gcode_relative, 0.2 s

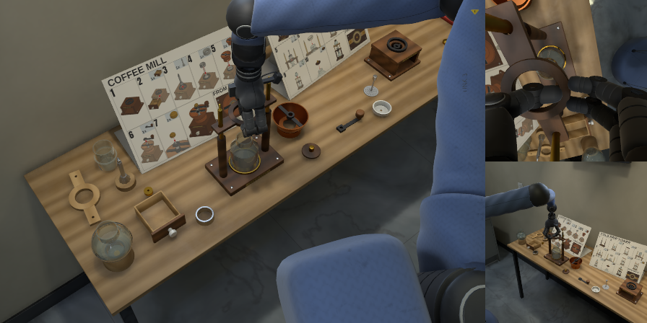R 748 -411 1009, -4 2 -100, -94 35 4, 5, tips 0 -16 157, 15 11 159, -15 11 159. Base. Camera 51 143 2059, 47 -36 -81, -61 -79 0

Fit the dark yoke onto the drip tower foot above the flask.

G91 G1 X0.5 Y-0.6 Z-4.8 A0.0 B0.0 C0.0 S0.0
